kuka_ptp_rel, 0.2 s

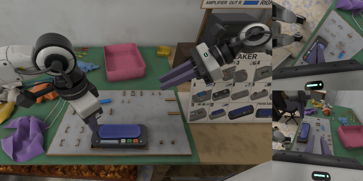R joints -34 97 31 116 -47 47 -57, 440 -232 213, 31 71 -63, 93 -37 4, 26. L joints 93 21 -89 105 -86 90 -161, 395 28 140, -1 -4 -100, 91 42 -2, 2. Torso joints 369. Base. Head -19 45. Camera 146 -27 521, 67 -23 -71, -33 -94 0

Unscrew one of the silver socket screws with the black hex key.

R: PTP_REL {A1 0.05, A2 -0.06, A3 0.00, A4 0.04, A5 -0.06, A6 0.03, A7 0.05}
L: PTP_REL {A1 -1.02, A2 0.23, A3 -1.44, A4 1.60, A5 -2.09, A6 -0.23, A7 -5.71}
L: GRIP(0.0)
